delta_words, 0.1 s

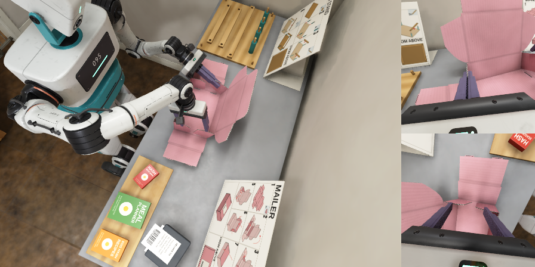R 17 865 391, 19 98 -6, -94 20 29, 96. L 122 896 614, 79 40 -47, -48 -8 -87, 2. Base. Camera 959, 5 92 38, 100 -5 0

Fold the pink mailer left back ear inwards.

R right 2 down 12 tipaway 1 tipleft 5 open 1 L right 2 down 2 away 1 ccw 1 open 24 B500500500
